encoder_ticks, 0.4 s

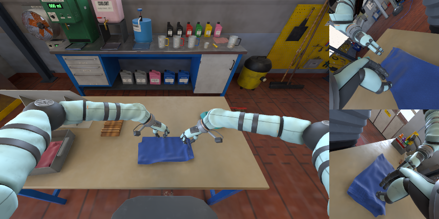R joints 58 54 -79 97 114 -48 -38, 407 -122 928, -1 0 -100, -1 100 0, 14, tips 13 27 103, 18 53 104, 3 55 105. L joints 73 37 -93 85 119 -38 -35, 440 20 930, 0 -1 -100, -1 100 -1, 14, tips 13 -28 103, 18 -53 105, 4 -56 105. Torso joints 371. Base. Head 0 45. Camera 87 0 1504, 69 0 -72, 0 -100 0
2707,2661,1149,3154,3347,1506,1614,14,13,27,103,18,53,104,3,55,105,2875,2475,993,3014,3398,1621,1645,14,13,-28,103,18,-53,105,4,-56,105,371,0,0,2048,2049,2560

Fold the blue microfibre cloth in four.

2711,2617,1166,3069,3389,1473,1572,14,13,28,104,18,53,104,3,53,105,2828,2559,1016,3062,3409,1604,1590,16,13,-26,104,18,-54,105,4,-55,105,371,0,0,2048,2049,2560
